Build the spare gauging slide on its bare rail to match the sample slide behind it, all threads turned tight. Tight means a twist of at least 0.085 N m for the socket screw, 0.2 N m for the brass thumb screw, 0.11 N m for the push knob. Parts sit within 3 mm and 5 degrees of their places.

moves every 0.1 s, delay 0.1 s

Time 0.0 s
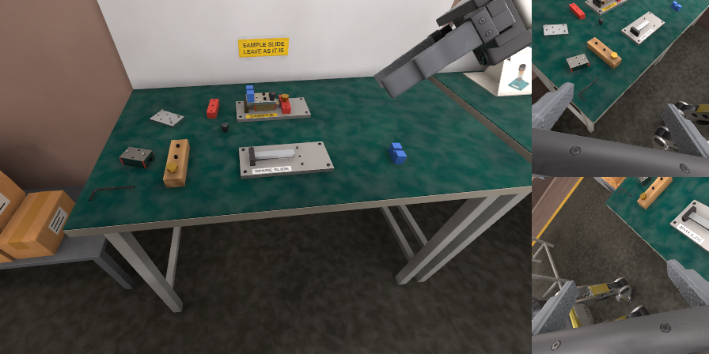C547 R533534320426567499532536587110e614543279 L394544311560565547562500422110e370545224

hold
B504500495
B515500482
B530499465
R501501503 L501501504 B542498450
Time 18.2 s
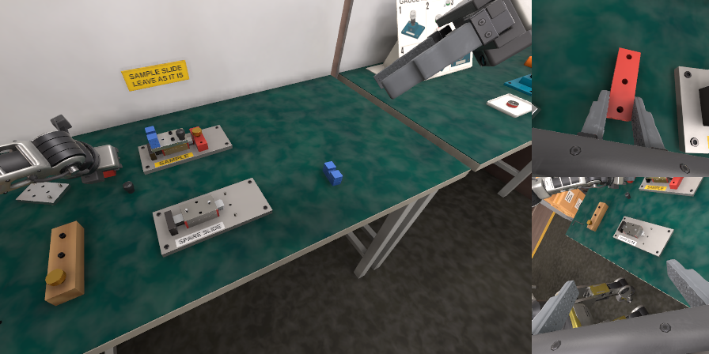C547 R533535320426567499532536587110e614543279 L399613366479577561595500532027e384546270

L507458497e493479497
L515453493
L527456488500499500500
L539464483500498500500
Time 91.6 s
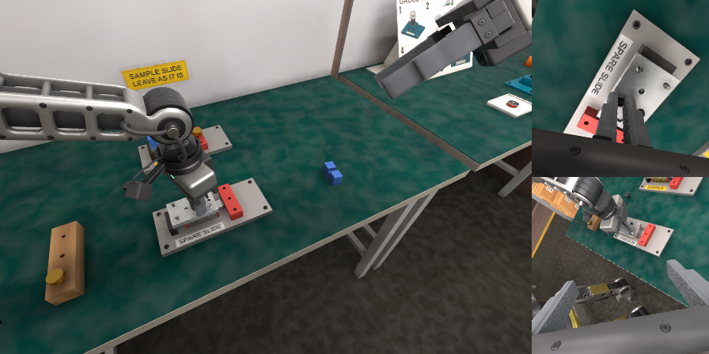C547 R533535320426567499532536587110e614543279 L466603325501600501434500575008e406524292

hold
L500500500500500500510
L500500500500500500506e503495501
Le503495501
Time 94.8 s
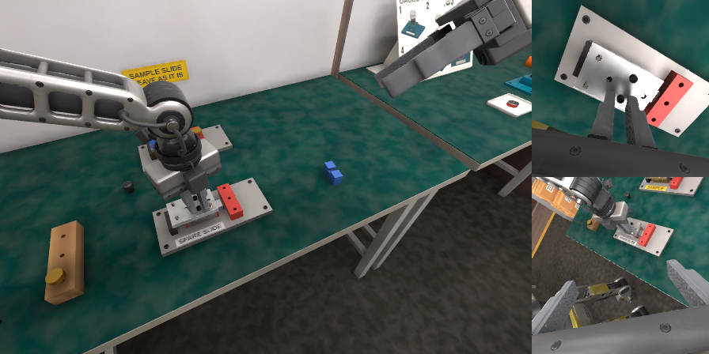C547 R533534320426567499532536587110e614543279 L466601325500600500560500580014e410515292

L500503500500447499500e505494501
L500501500500451499485
L500500500500469500500
hold
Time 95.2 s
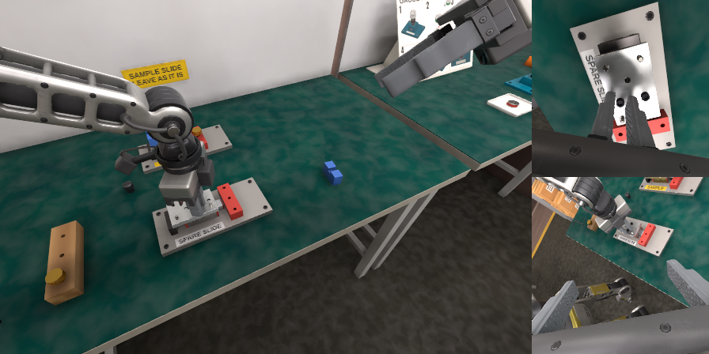C547 R533534320426567499532536587110e614543279 L466603325501600501496499600009e411513293

hold
L500501500500504500500
L500501500500525500500
L500501500500547500500
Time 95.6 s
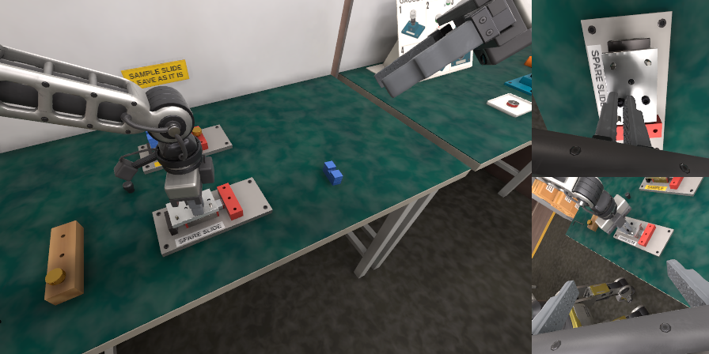C547 R533534320426567499532536587110e614543279 L466602325500600500489500599009e411513293

L500501500500556500500
L500501500500557500500
L500501500501557500500e499502500
L500501500501558500500
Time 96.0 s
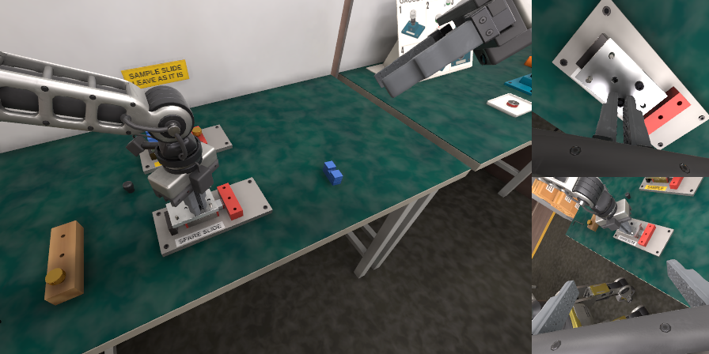C547 R533534320426567499532536587110e614542279 L466603325501600500570499571009e410515292

L500501500500558501500
L500501500500557500500
L500501500500557500500
L500501500501557500500
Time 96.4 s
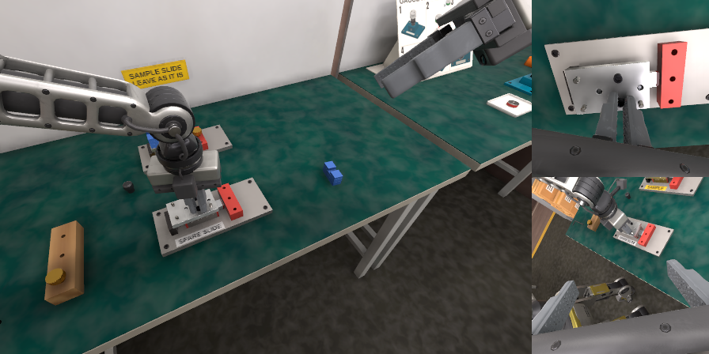C547 R533534320426567499532536587110e614543279 L466603325500600500600500491008e409518293

L500501500501557500500e499503500
L500501500500558500500
L500501500500558500500
L500501500500557500500
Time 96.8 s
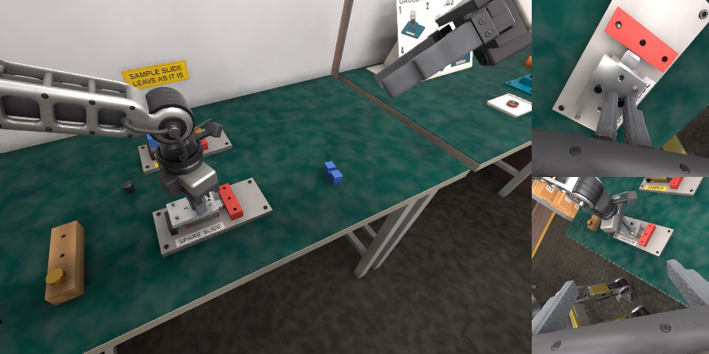C547 R533535320426567499532536587110e614543279 L466603325500600500556500417008e408520292

L500501500500557500500e500501500
L500501500500557500500
L500501500501557500500
L500501500501558500500
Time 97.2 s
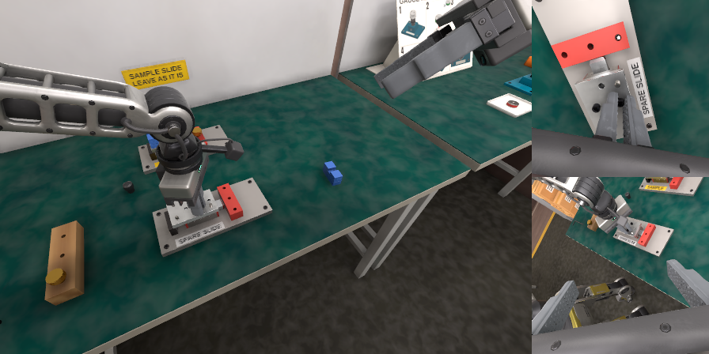C547 R533535320426567499532536587110e614543279 L466603325500600500472500404008e407521292

L500501500500558500500e500501500
L500501500500557500500
L500501500501557500500
L500502500501558500500
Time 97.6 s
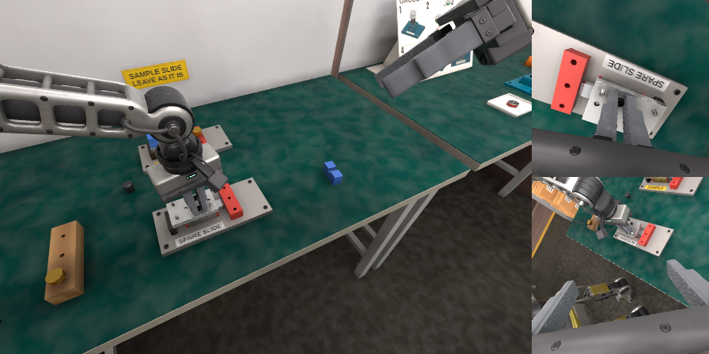C547 R533534320426567500532536587110e614543279 L466603325500600500413500451008e407521292

L500502501500558500500
L500502501500557500500e500500500
L500502500500557500500
L500502500501554500500
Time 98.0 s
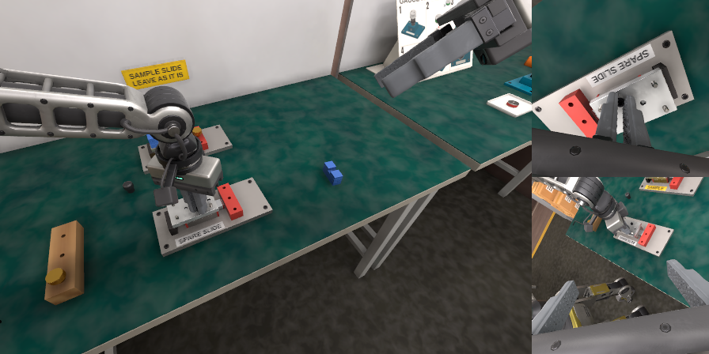C547 R533534320426567500532536587110e614543279 L466603325500600500411500546008e407522292

L500502500500533500500
L500502500500511500500
hold
hold
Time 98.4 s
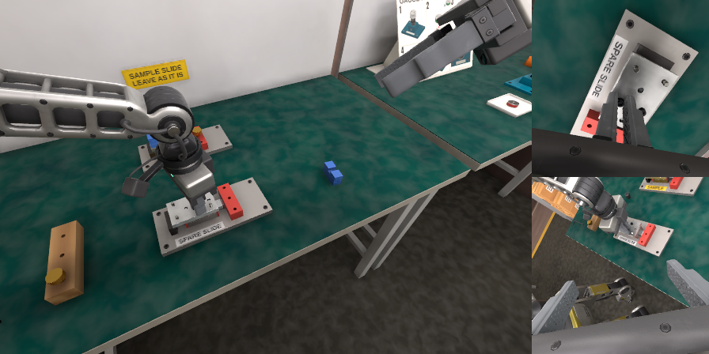C547 R533534320426567499532536587110e614543279 L466603325500600500437500578008e406523292

L500502500500499500510
L500502500500499500506
hold
hold
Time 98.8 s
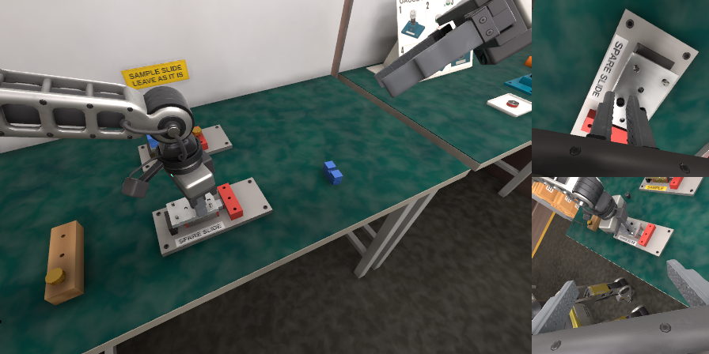C547 R533534320426567500532536587110e614543279 L466603325500600500437500578014e407523292

L500500501500487500500
L500498501500465500500
L500495500500451499500e501495500
L500493500500447499500e500492499
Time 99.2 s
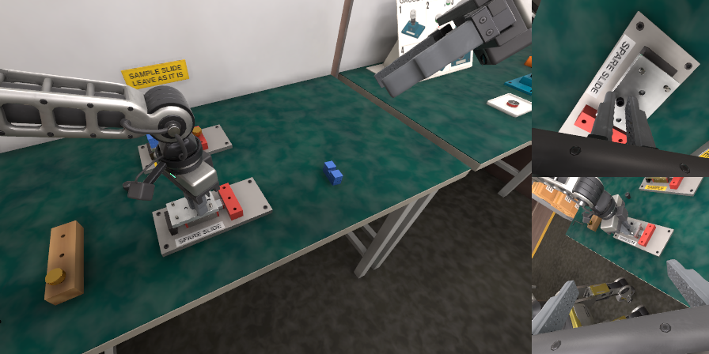C547 R533534320426567499532536587110e614542279 L466602325500600500414500552014e407522292

L500495500500446500500e501494500
L500498500500446500500e501496500
L500499500500446500500
L500500500500446499500
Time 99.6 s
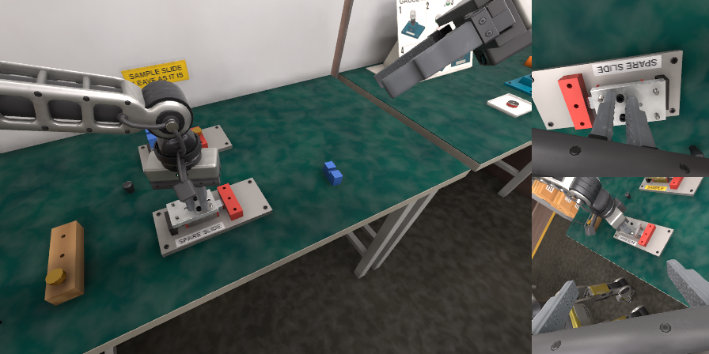C547 R533534320426567499532536587110e614543279 L466600325500600501402500482014e407520292

L500500500500447499500
L500500500499447500500e503495501
L500500500499446500500
L500500500500446500500
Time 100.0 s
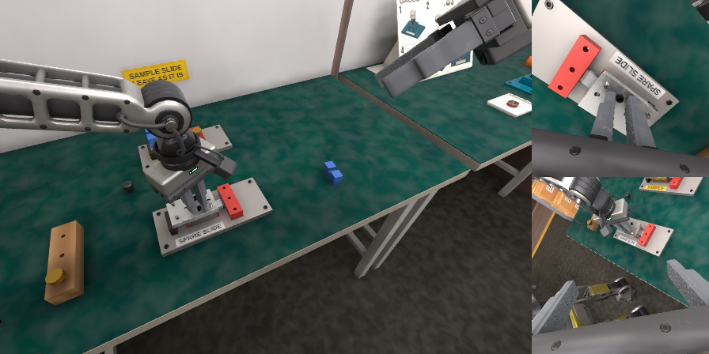C547 R533534320426567499532536587110e614543279 L466600325500600500446500416014e407519292

L500500500500446500500
L500500500500446500500
L500500500500446500500e502495500
L500500500500447499500
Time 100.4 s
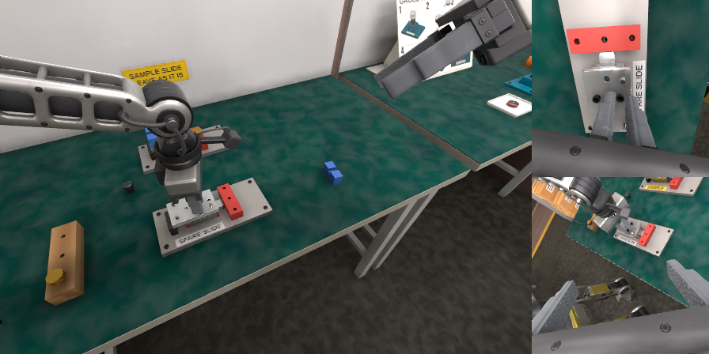C547 R533535320426567499532536587110e614543279 L466600325500600500526500404014e408518292

L500500500500447500500
L500500500500446500500
L500500500500446500500e502494500
L500500500500446500500
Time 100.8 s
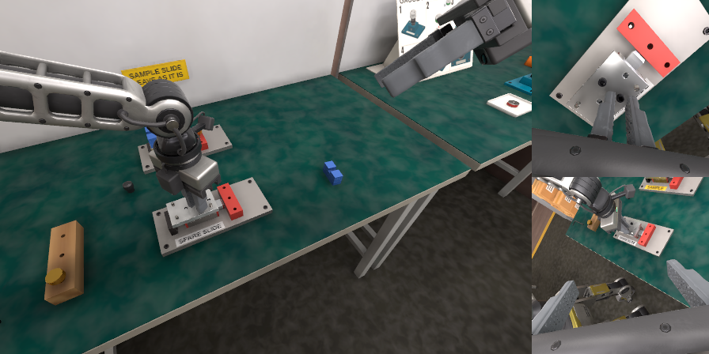C547 R533534320426567499532536587110e614542279 L466600325500600500589500454014e408516292

L500500500500446500500
L500500500500446500500
L500501500500447500500e504495501
L500504500500447499500
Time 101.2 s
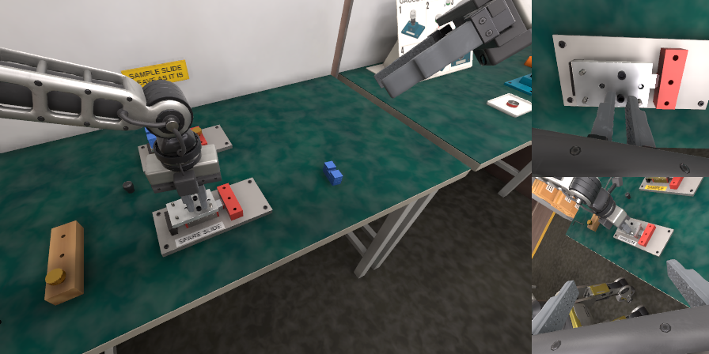C547 R533534320426567499532536587110e614543279 L466600325500600500590500544014e410514292

L500506500500446499500e504496501
L500507500500446500500e506496502
L500504501500446500500e506496502
L500502500499446499500e505495501
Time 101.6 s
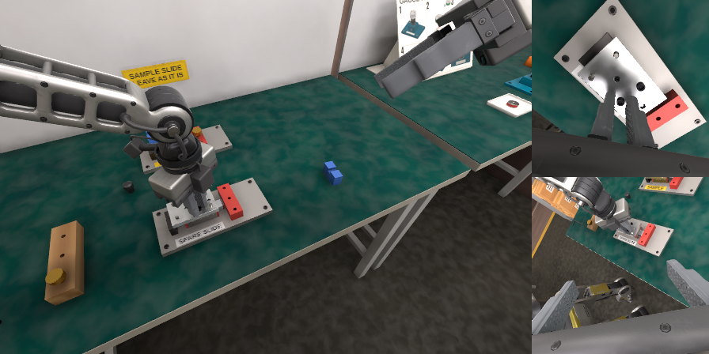C547 R533535320426567499532536587110e614543279 L466603325500600501538499592014e412512293

L500502499499459499485
L501502499500481500500
hold
hold
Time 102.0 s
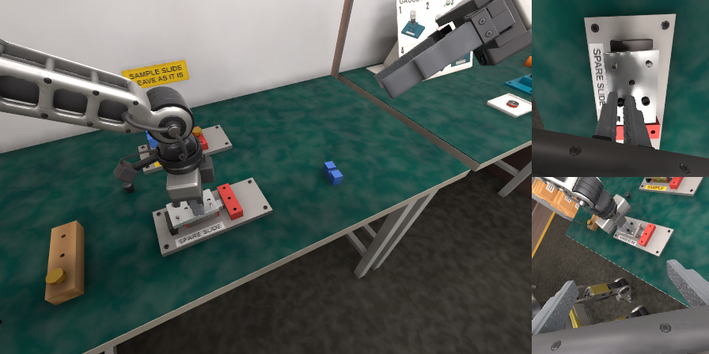C547 R533534320426567500532536587110e614543279 L466603325500600501481499598009e413510293

L500502500500514500500
L500502500500537500500
L500502500500553500500
L500502500500558500500
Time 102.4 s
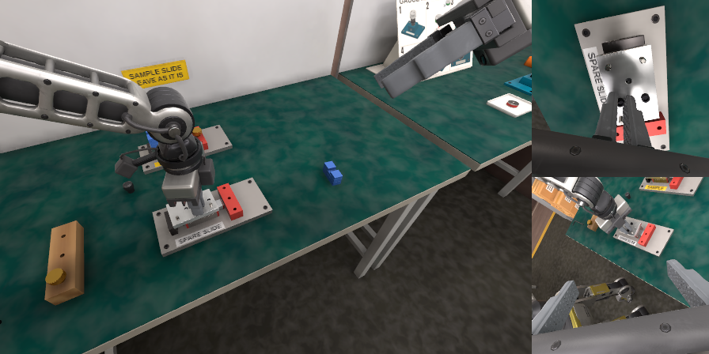C547 R533534320426567499532536587110e614543279 L466603325500600501506499600009e412511293

L500502500500558500500
L500502500500559500500
L500502500500559500500
L500502500501558500500e499503500
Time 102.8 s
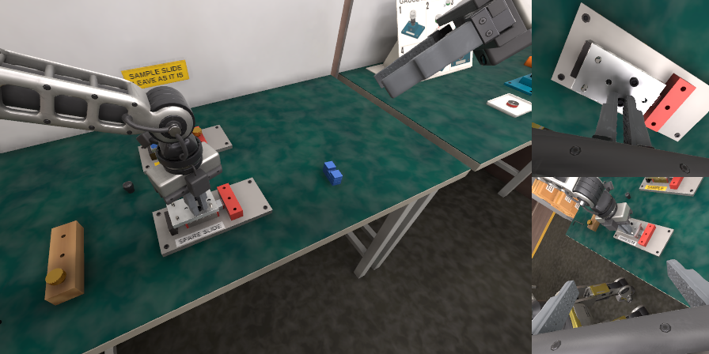C547 R533534320426567500532536587110e614543279 L466603325500600500581500559009e410515293

L500502499501558500500
L500502499500559500500
L500502500500559500500
L499502500500559500500
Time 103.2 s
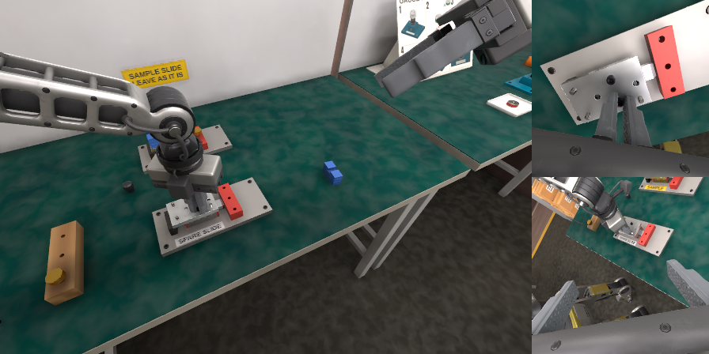C547 R533534320426567499532536587110e614543279 L466603325500600500594500465009e409517293

L499502500500559500500e497503499
L499502500500559500500
L499502500500558500500
L499502500500558500500
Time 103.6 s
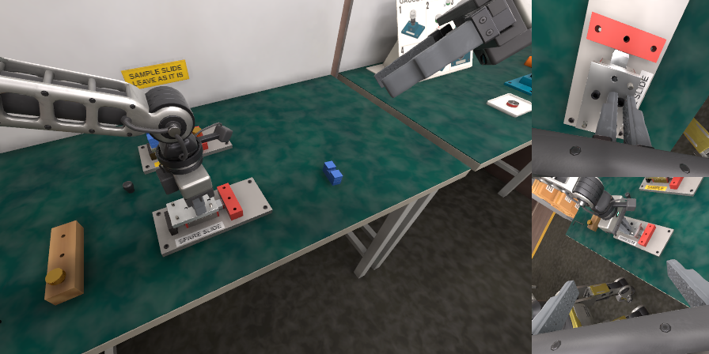C547 R533534320426567500532536587110e613543279 L466603325501600500542500409009e409518292

L499502500500559501500e499503500
L500502500501559501500
L500502500501559500500
L499502500500559500500
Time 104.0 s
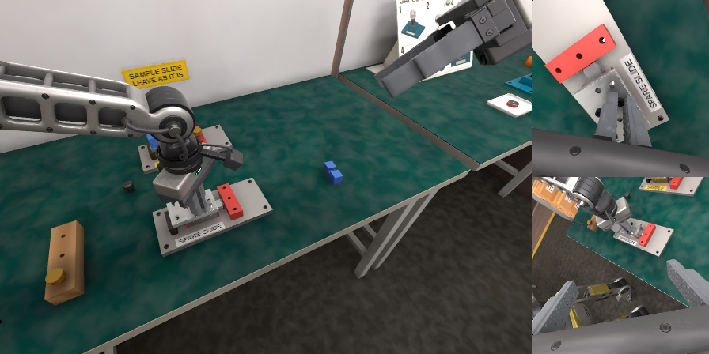C547 R533534320426567499532536587110e614543279 L466603325500600501457501410009e408520292

L499502500500559500500e500500500
L499502500500559501500
L500502500500559501500
L500502501500558500500
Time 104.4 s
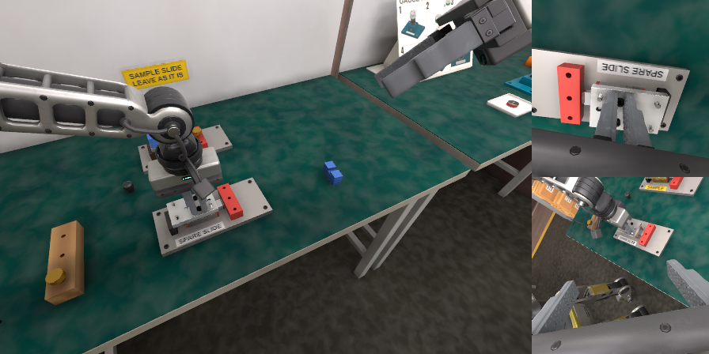C547 R533534320426567500532536587110e614543279 L466603325500600500401500487009e408521292

L500502501500558500500
L500502501501559500500
L500502500500546500500e500500500
L500502500500522500500
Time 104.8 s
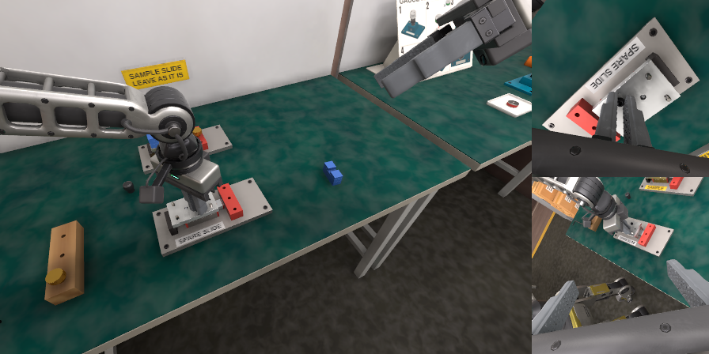C547 R533534320426567499532536587110e614543279 L466603325500600500425500566009e407522292

hold
hold
L500502500500500500510
L500502500500500500506
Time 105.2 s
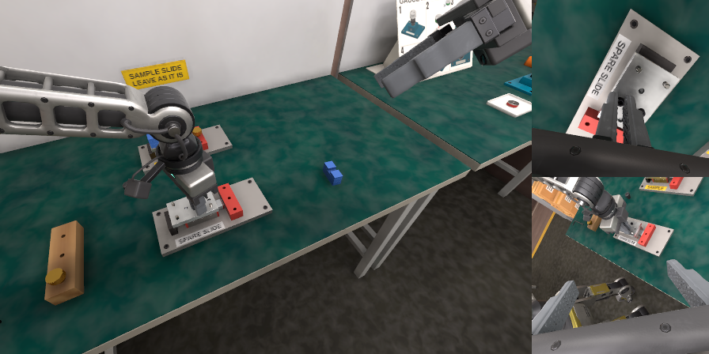C547 R533534320426567500532536587110e614543279 L466603325500600500433500574008e407522292

hold
hold
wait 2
L499488499
L497476498500496500529
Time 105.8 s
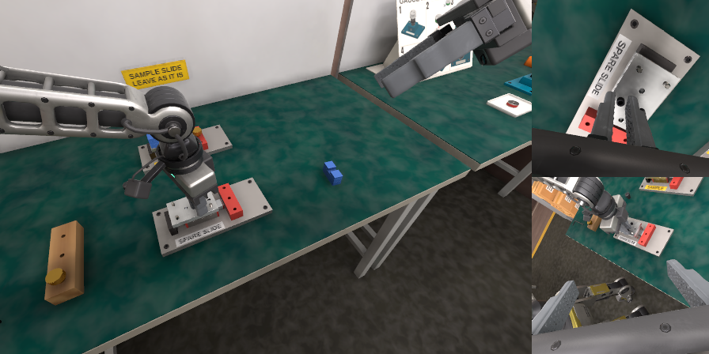C547 R533534320426567499532536587110e614543279 L466602325500600500433500574014e407521292

L488474493501482500500
L477481486500468500500
L471491483500460499500
L469500481499456500500e473495477
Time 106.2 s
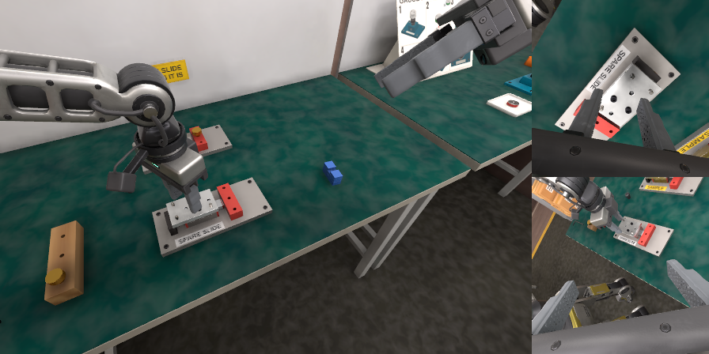C547 R533534320426567499532536587110e614543279 L459592321501600501412500547043e397516285

L469503481499455500500e474498476
L469502481500455500500e474501474
L468502481500455500500e475501472
L469503480499455500500e477502471
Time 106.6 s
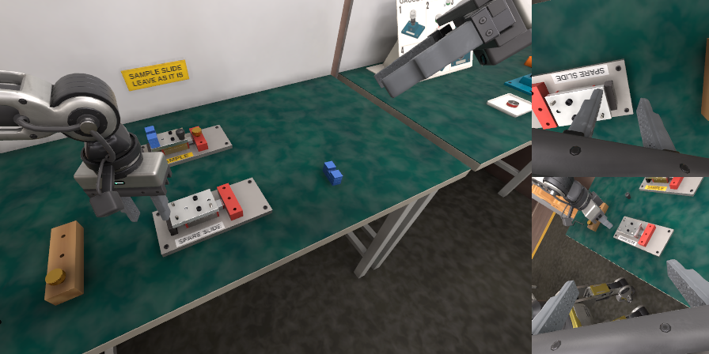C547 R533535320426567499532536587110e614543279 L445593312500600501402501479043e386516273

L469503481499455500500e478504469
L469503481500455500500e478507466
L469502481500455500500e480507464
L469502480499455500500e483509464
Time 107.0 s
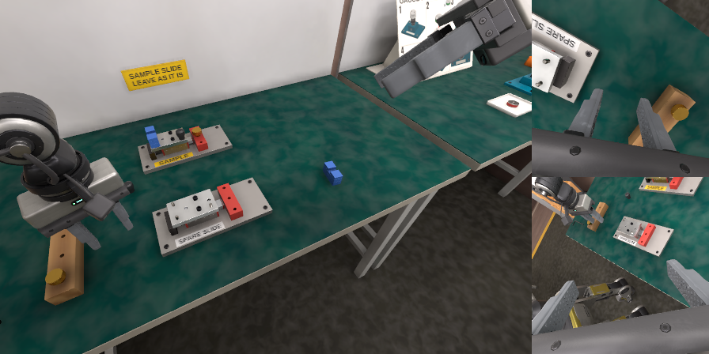C547 R533535320426567499532537587110e614543279 L433595305500600501432501427043e378518262

L470503481499456500500e483516461
L470503482500457500500
L473503484500462500500
L478503487500469500500
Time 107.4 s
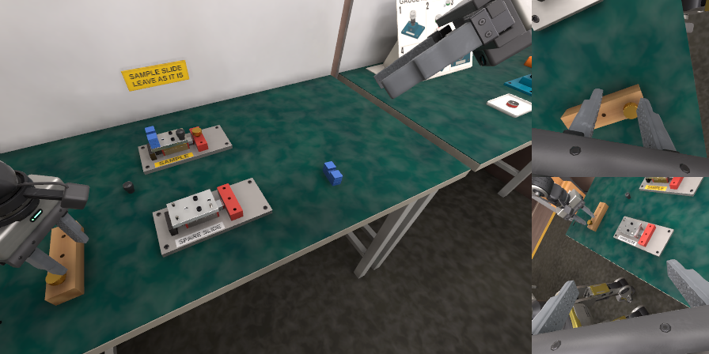C547 R533535320426567499532536587110e614543279 L419596296501600501493501400043e371524245

L486508491499479500500
L492513495499488500500
L496510498500494501500
hold
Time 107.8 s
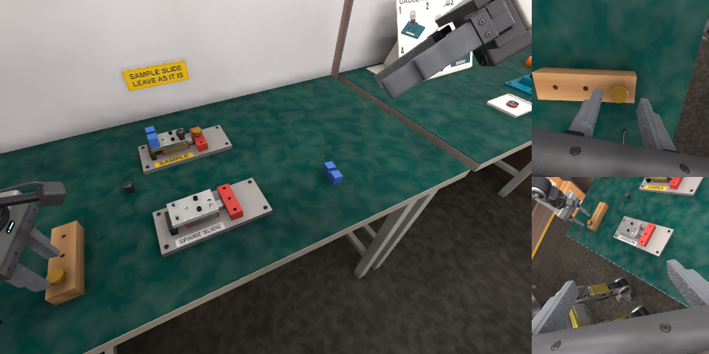C547 R533535320426567499532536587110e614543279 L411600292501600500529500404043e369528236

hold
hold
L500508501500501500500
L500516501499502500500
